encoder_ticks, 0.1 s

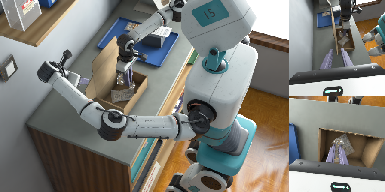R joints 98 14 -99 84 -82 84 -110, 479 -28 920, 0 -1 -100, 1 100 -1, 13. L joints 116 41 -107 58 -37 89 -71, 561 209 1131, 0 -63 -78, -100 0 0, 34. Torso joints 344. Base. Camera -165 1031 2309, 30 -56 -77, -89 -46 -1
3160,2208,925,3002,1118,3009,791,13,3367,2518,834,2709,1631,3061,1237,34,344,0,0,2048

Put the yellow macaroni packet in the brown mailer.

3125,2210,905,3006,1085,2972,799,12,3366,2518,834,2709,1631,3061,1237,34,344,0,0,2048
